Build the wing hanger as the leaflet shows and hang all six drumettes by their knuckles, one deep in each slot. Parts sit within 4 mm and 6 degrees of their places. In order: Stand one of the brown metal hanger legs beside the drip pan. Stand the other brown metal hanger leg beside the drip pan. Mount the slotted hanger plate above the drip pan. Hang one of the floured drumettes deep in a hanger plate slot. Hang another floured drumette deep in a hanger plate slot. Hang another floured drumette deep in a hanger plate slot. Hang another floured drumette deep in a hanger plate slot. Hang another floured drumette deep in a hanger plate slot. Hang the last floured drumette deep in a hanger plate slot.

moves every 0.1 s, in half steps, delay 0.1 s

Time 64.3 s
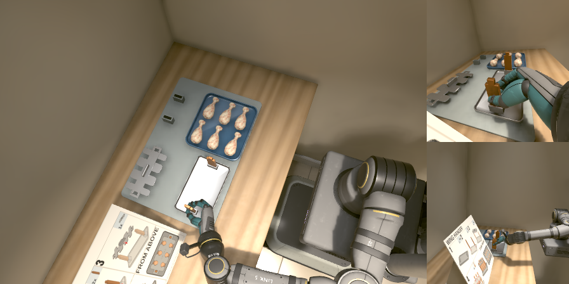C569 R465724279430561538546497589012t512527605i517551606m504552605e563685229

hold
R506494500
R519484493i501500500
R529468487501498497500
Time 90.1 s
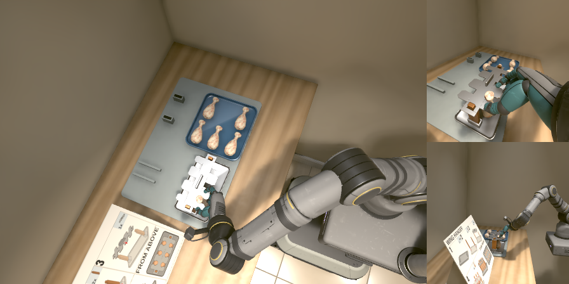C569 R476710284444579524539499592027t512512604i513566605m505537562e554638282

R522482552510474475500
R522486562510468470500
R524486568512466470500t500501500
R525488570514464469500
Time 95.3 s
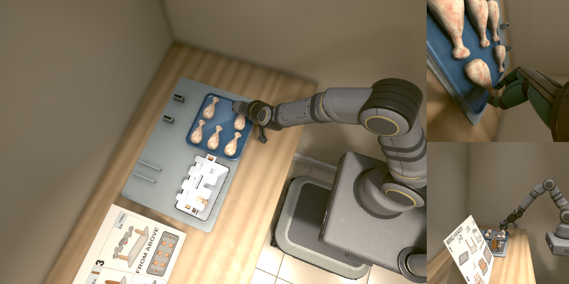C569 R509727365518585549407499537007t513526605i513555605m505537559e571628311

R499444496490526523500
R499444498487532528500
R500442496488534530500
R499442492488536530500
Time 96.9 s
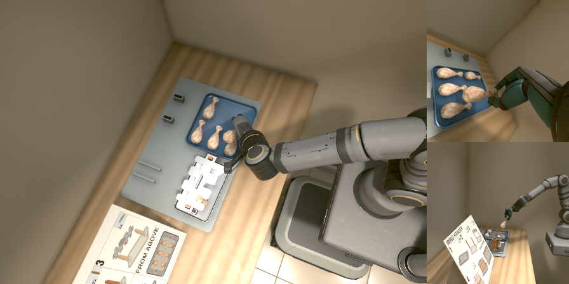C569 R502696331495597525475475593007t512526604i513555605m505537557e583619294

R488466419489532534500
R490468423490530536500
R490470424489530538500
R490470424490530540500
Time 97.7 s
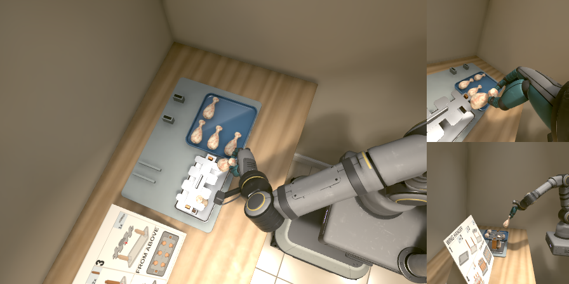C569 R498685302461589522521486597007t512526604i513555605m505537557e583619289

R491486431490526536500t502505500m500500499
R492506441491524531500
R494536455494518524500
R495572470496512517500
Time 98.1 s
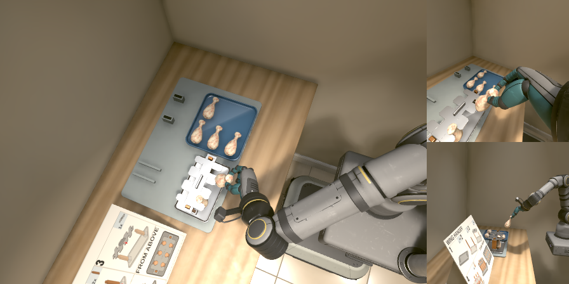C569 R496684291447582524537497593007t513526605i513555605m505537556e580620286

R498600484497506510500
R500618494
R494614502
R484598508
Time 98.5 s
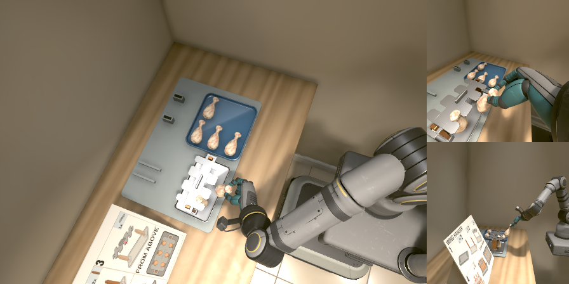C569 R495697288444579525541500591007t514526605i513555605m505537556e572624285

R472570515
R462544519t500505498
R465524520
R477510513
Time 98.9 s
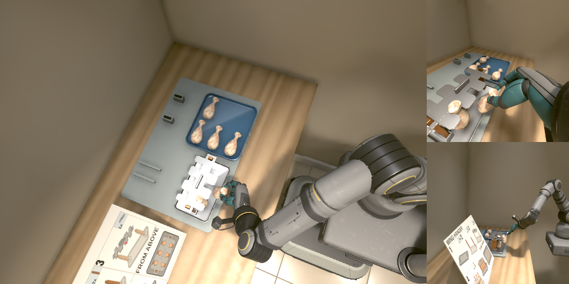C569 R491711289444579525541500591007t514526605i513555605m505537556e564629285

hold
hold
hold
hold
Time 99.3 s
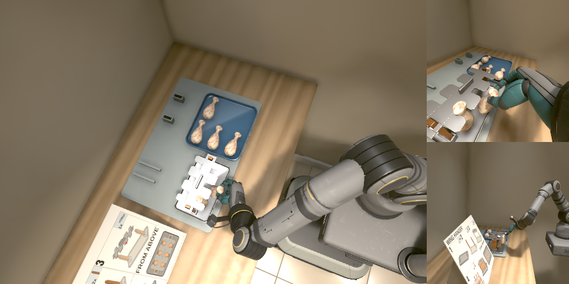C569 R488712291444579525541500591007t513526604i513555605m505537556e561631285

hold
R490500506
R478500510
R465502515
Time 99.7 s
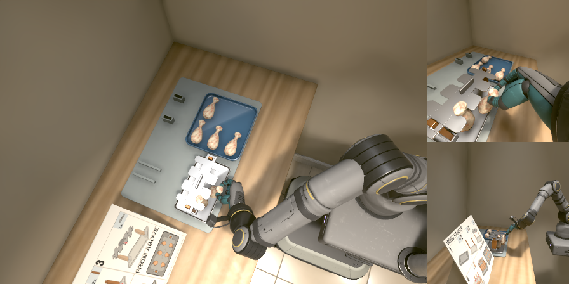C569 R488712291444579525541500591007t513526604i513555605m505537556e561631285

R460500518
R458500520
R460500519
R472504515
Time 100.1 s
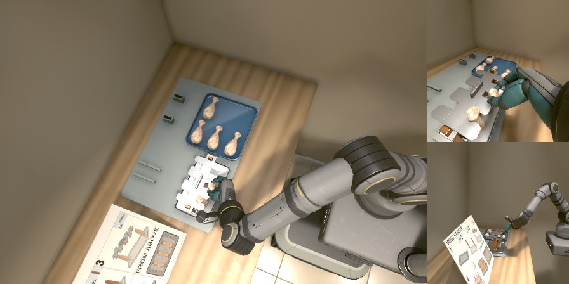C569 R481712294444579525541500591007t513526604i513555605m505537556e558634286

R483508511t500503499i501496499
R491506505t500501500i500499500
R497506503t500499500i500501500
Rt500499500i500502500
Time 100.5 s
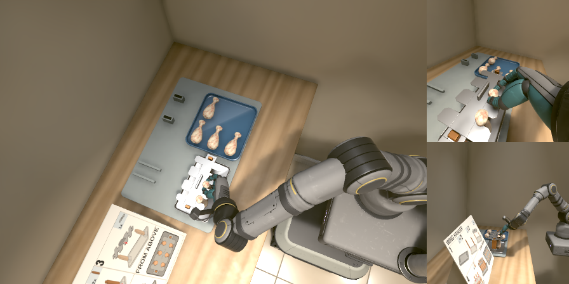C569 R478713295444579525541500591008t513525604i513555605m505537556e556636286

Rt500498500i500502500
Rt500497500i500503500
Rt500492500i500506500m500500501
Rt499491500i499507500m500500504
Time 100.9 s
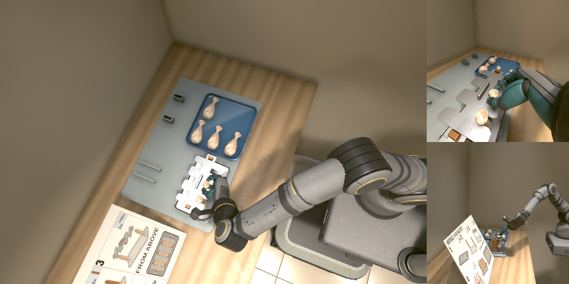C569 R478714295443579525541500591010t514524604i513557605m505537556e556636286

R499500503t498491500i499507500m500500505
Ri499506500m500500504
R504494500m500500503
R516480496t499499500i500500501
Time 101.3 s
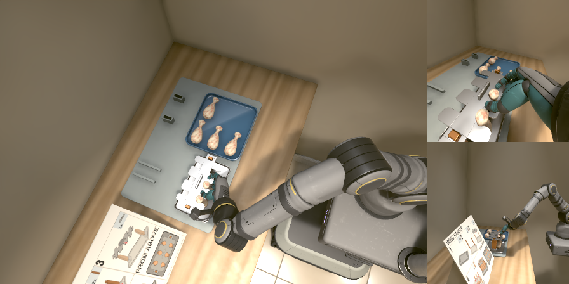C569 R478713295443579525541500591023t513515604i513564605m505537561e556636286

R523468498502498499500t499498500i500500501
R526460507503492501500t501500500i500499500
R520462531503482501500t500501500i500499499
R513468555503472501500
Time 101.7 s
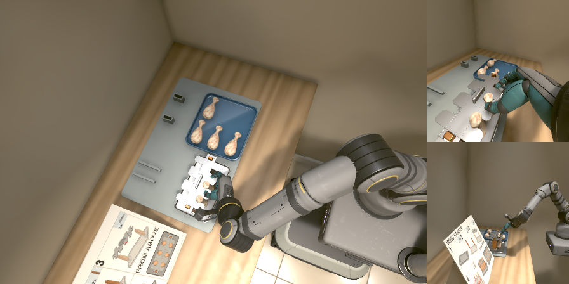C569 R481710295443579525539500592024t512514604i513565606m505537562e559633286

R509472578503464501500t500501500
R507472591504456500500
R506474600505452502500
R507478602505450502500
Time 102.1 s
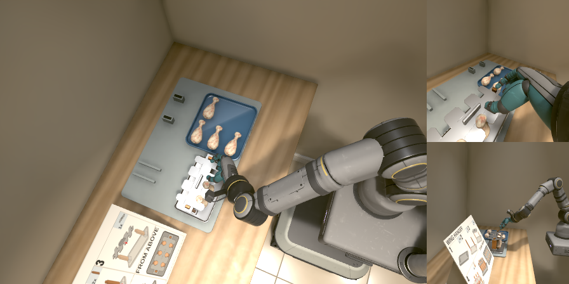C569 R482704307438577513518498598023t513515604i513564605m505537562e569625291

R507488602505450502500
R505498603504452500500
R505510601504452500500
R505520601504450500500
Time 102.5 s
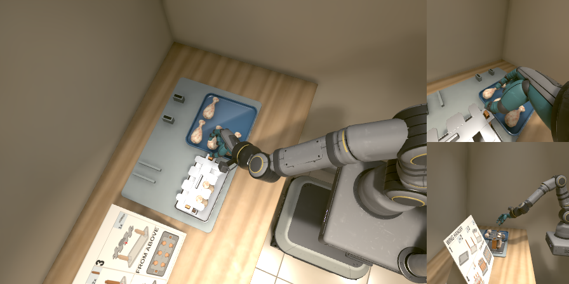C569 R483702323436576498490495599023t513515604i513564605m505537562e578621295

R506528600505450496500
R506534599507450491500
R505534597508452486500
R504532595511454483500
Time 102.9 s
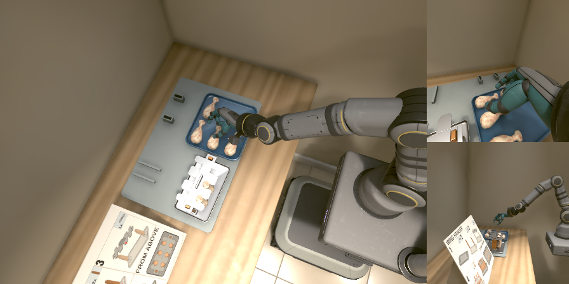C569 R483706339440578482463492592023t513515604i513564605m505537562e579622302

R504528595513456482500
R502526595513456482500
R500524596513456482500
R500522596513456482500
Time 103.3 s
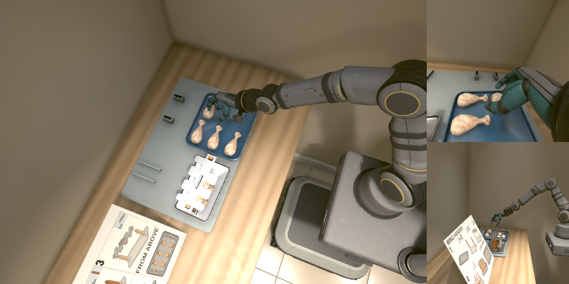C569 R484712353455585474440492579023t513515604i513564605m505537562e581628320

R500522596514456482500
R502524594514456482500
R501526592513458482500e493588567
R501526587513458482500e481588552
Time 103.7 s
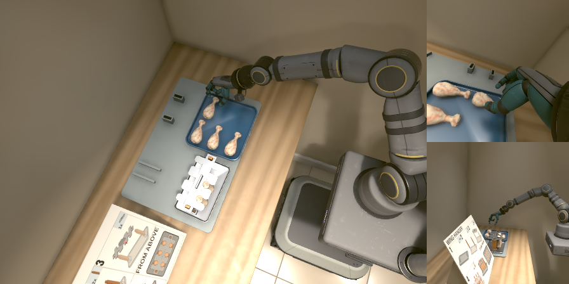C569 R484716369471591471421495561023t513515604i513564605m505537562e585641338

R500528573511464483500e471580537
R499530554508472486500
R497536531505482492500
R495540510
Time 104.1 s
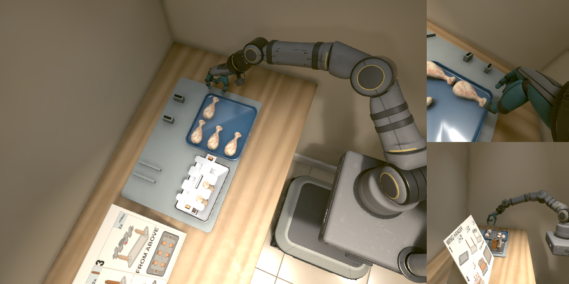C569 R485720380484595472411499545023t513515604i513564605m505537562e581655345

R496536500
R496522495502498499500
R499510496
hold
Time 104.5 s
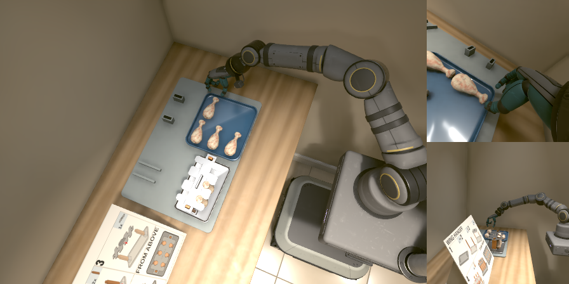C569 R484726381487595472409500541023t513515604i513564605m505537562e579660346

hold
hold
R498514494t500502500i500498500
R496530491498500501500t500503500
R494542485t501505500i501495500m500500498
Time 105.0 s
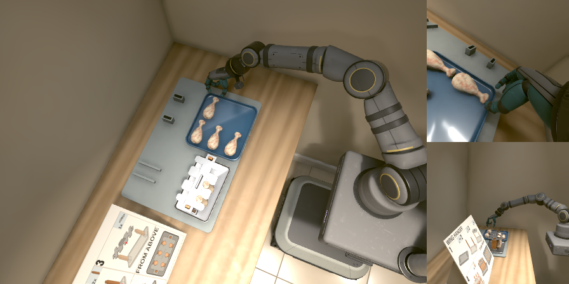C569 R484727380487595472409500541022t513516604i513563605m505537562e579660346

R494542485t500504500i500497500m500500501
R496532489t500504500i500496500m500500501
Rt500504500i500497500
R499508498t500504500i500497500
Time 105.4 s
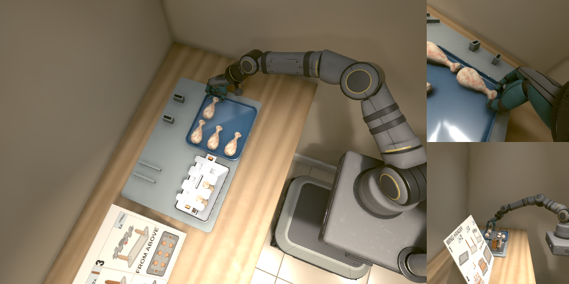C569 R483733378487595472409500541016t513520604i513559605m505536562e578663347

Rt500504500i500497500
Rt500504500i500497500
Rt500504500i500497500
Rt500502500i500496500
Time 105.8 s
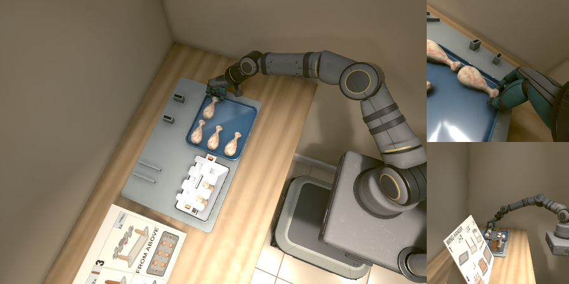C569 R483735378487595472409500541009t513524605i513556605m506537562e578663347

Rt500502499i500498499m500500499
R499488498t500505499i501496499m500500497
R499472496
R498454494500504500500t500506499i500495499m500500497
R497442493499508503500i500495499m500500497
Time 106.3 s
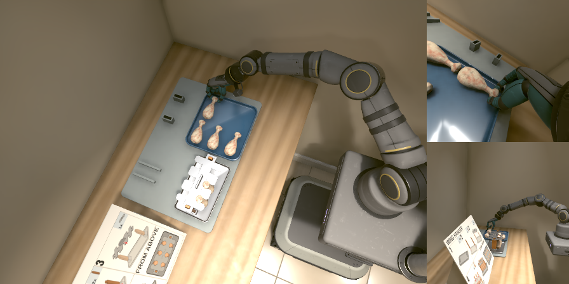C569 R483734378487595472409500541008t513525604i513555605m506537561e578662347

R497438493497516503500
R499440492498526505500m500500498
R500442494497536508500
R502442493495544510500
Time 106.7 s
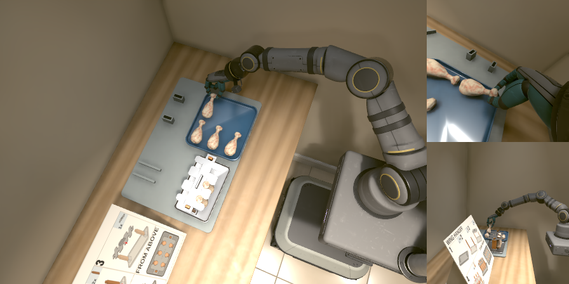C569 R482724377484595472412499548007t513526605i513555605m506537557e579654344

R501442491496546512500
R501440487494548513500
R505438474494546517500
R510434460491544521500
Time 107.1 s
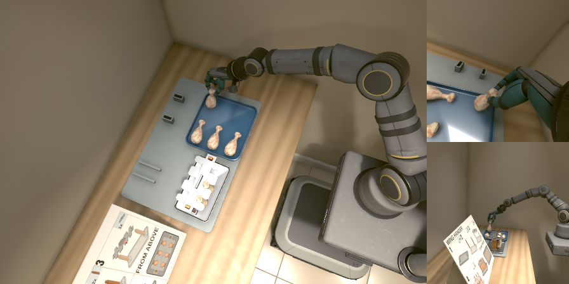C569 R482714375471593476427495569007t513526605i513555605m506537556e580642336

R518432442488540526500
R521430428486536531500
R524432418485534534500
R525436413485532534500
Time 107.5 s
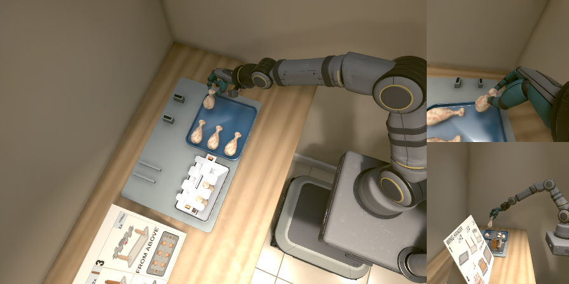C569 R483704368456587479444492583007t513526605i513555605m506537556e582629322

R524446412485532534500
R524458412485532534500
R523470410485534534500
R524484407485534534500
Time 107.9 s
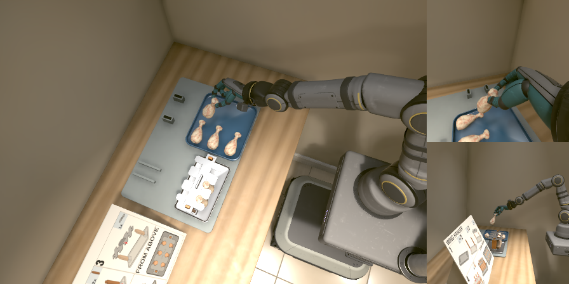C569 R487693352434573483465490593007t513526605i513555605m506537556e586620306

R525492403487538527500
R526498396489542515500
R527500391490546502500
R527502391489546489500
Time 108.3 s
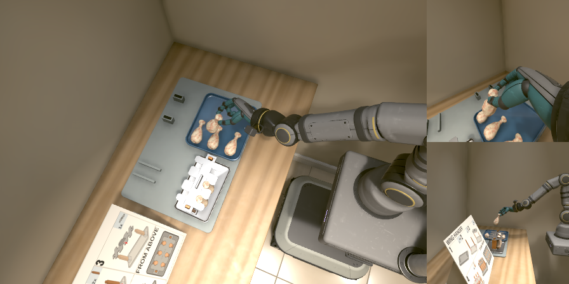C569 R490690339421561491484493598007t513526605i513555605m506537556e591617295

R527502391490544480500
R524502390488544475500
R522502391487542473500
R520502391487542473500
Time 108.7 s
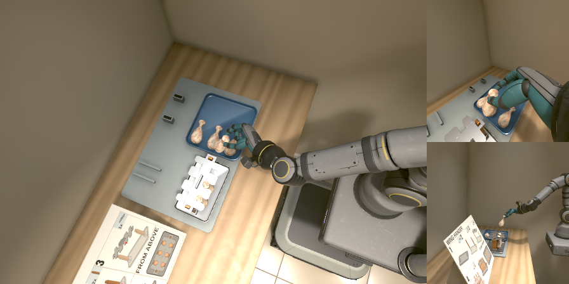C569 R494690322423564509509497600007t513526605i513555605m506537556e592617290

R518510401490538474500
R514524413491534478500
R510552436494526483500
R506582459
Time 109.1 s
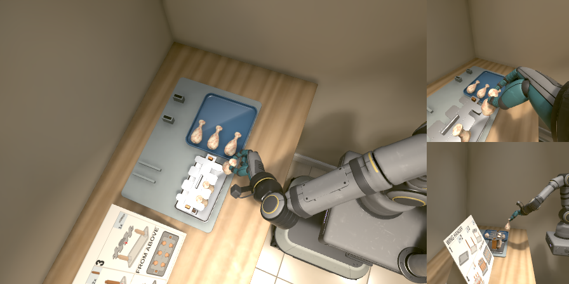C569 R499692303439576522534500594007t513526605i513555605m506537556e584618290

R496594484
R484588502
R471568513498502501500
R462544519
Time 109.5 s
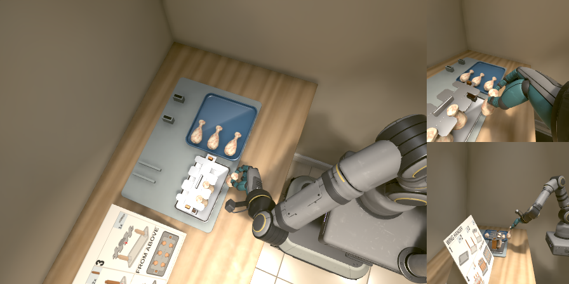C569 R499706298444579525540500591007t513526605i513555605m506537556e572623291

R464524518
hold
hold
R497500503
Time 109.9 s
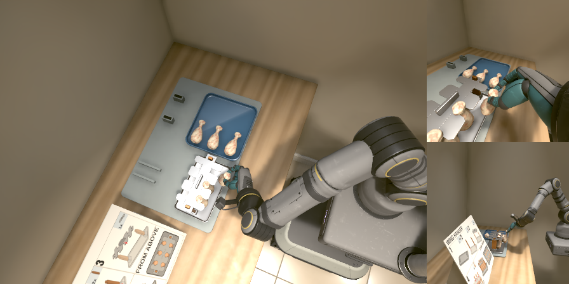C569 R493711301444579525541500591007t513526605i513555605m506537556e565627292

hold
hold
hold
hold
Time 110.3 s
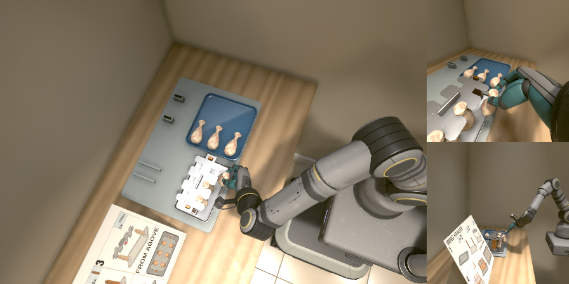C569 R493712301444579525541500591007t513526605i513555605m506537556e565628292

R490500506
R478502510502498499500
R467502515
R462502517
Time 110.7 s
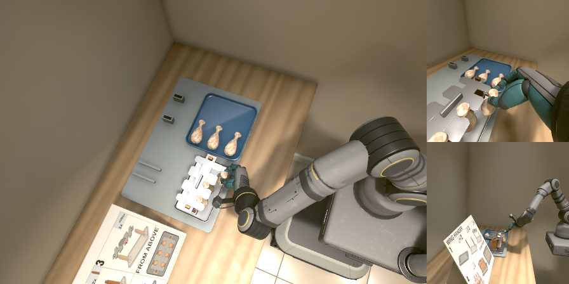C569 R491712302444579525541500591007t513526605i513555605m506537556e564628292

R460502519
R460502519
R470504516
R481506512t501503499i501496499m500500499
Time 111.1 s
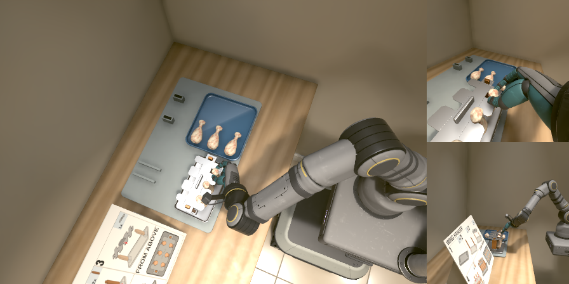C569 R485712304444579525540499591007t513526605i513555605m506537556e561631293

R491506505t500501500i500499500m500500499
R497506503t500499500i500501500m500500501
Rt500499500i500502500m500500501
Rt500498500i500502500
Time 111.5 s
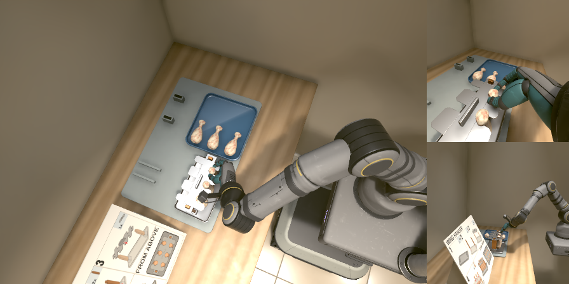C569 R483713305444579525540499591009t513525605i513556605m506537556e559633294

Rt500497500i500502500
Rt499491500i500505500m500500501
Rt499490500m500500503
Rt499490500i500504500m500500504
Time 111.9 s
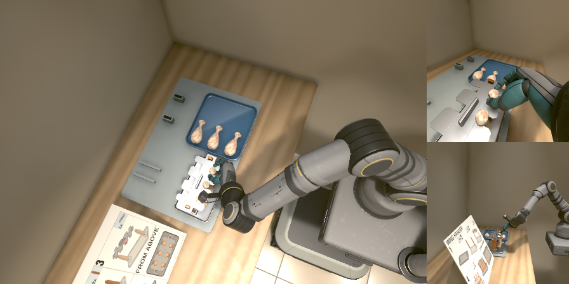C569 R483713305444579525540499592012t514523604i513559605m506537557e559633294

Ri500503500m500500504
R506494498
R515480494t498497500
R522468496499498498500t498497500i500502500
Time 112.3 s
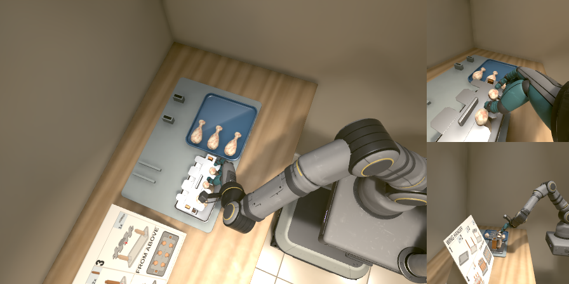C569 R483713305444579525540499592023t513514604i513563605m506537562e559633294

R524464501499494498500t500501500i500501500
R520468514499486496500
R513476529499476496500i500499500
R508482542498466494500
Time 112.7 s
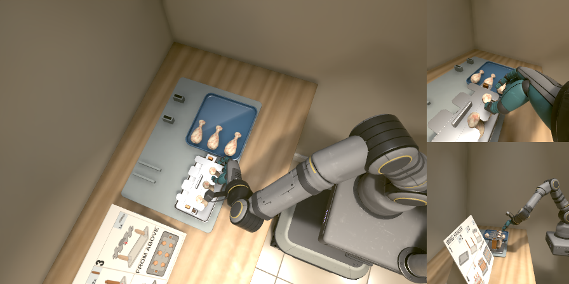C569 R486708305444579523537499593024t512513604i513564605m506537562e564628294

R506486554497460493500t500501500
R503486559498456490500
R504488561498454490500
R502492561499452492500
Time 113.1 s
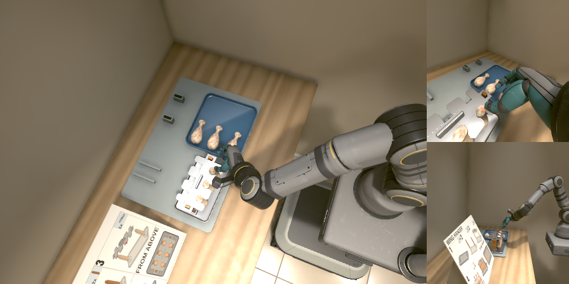C569 R487706313444582508514500599023t513515604i513563605m506537562e573623296

R503498563497452493500
R503504563497452493500
R502512561499452492500
R502520561497452493500
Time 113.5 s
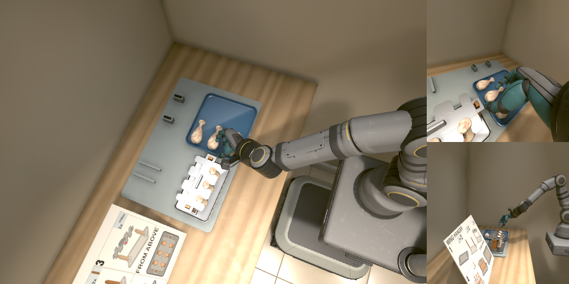C569 R488705321447584494490501600023t513515604i513563605m506537562e580620298

R502526561498452494500
R500526562496452500500
R502530561494452502500
R506534560491452504500
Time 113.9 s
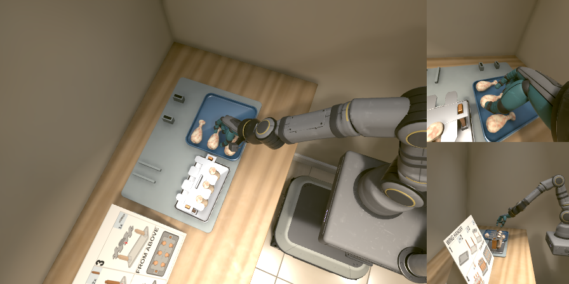C569 R488709331453586480463502593023t513515604i513563605m506537562e581621302

R506534560490454506500
R504528561489454511500
R500520562489454515500
R501518564489454515500
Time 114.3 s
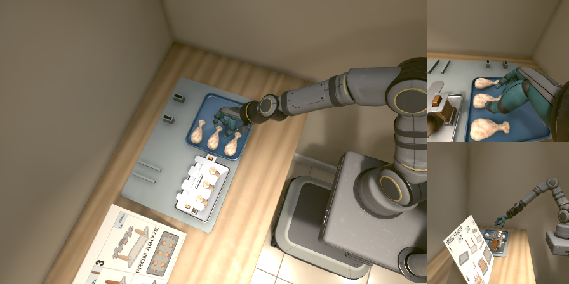C569 R489715340459583463440506580023t513515604i513563605m506537562e584627321

R501522564489456515500
R500526562491456514500
R501530559490456512500
R501530558490456512500
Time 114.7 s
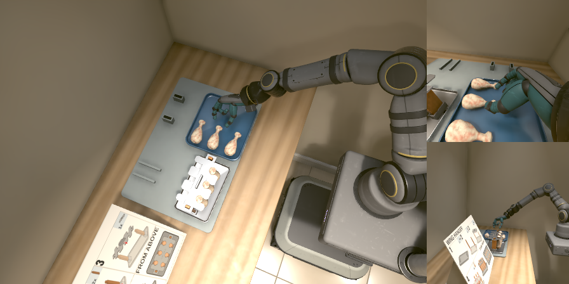C569 R489718349464577448421505561023t513515604i513563605m506537562e589640338

R502528555489458511500
R501528542493464509500
R499528524494474507500
R497530503498484505500
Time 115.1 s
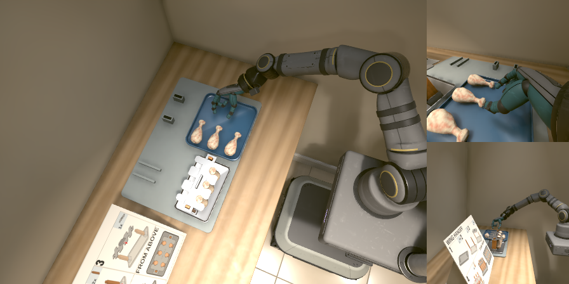C569 R489723358473572436408502540023t513515604i513563605m506537562e587653346

R492532486499492503500
R493526481
R494516485
hold
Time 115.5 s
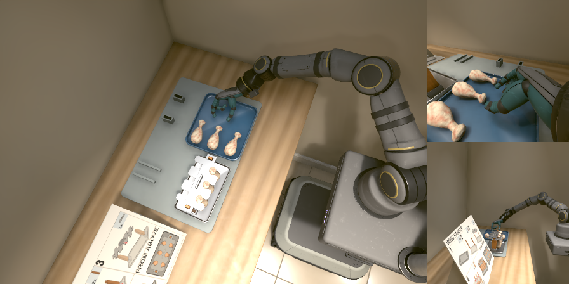C569 R488728357477571433406500533023t513515604i513563605m506537562e584659348

hold
hold
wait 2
R496512489t500502500i500498500
R491522476t500504500i500497500
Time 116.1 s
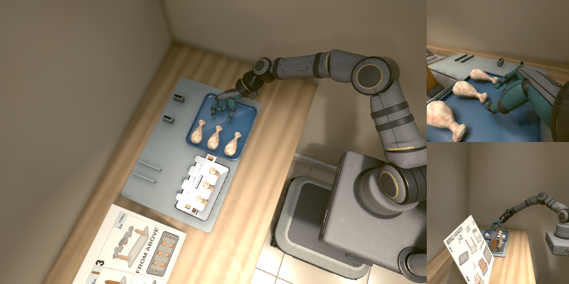C569 R488729356477571433406500533023t513515604i513563605m506537562e584659348

R487532466t500502500i500499500
R487532466t500503500i500497500
R491524476t500505499i500495499m500500498
R494514485t500504500i500496500m500500501
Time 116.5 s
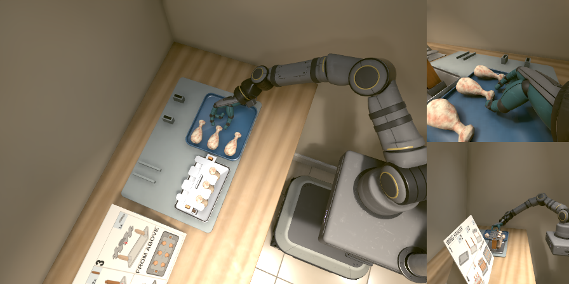C569 R486734351477571433406500533018t513518604i513560605m506537562e583661348

Rt500504500i500496500
hold
Rt500503500i500496500
Rt500504500i500496500
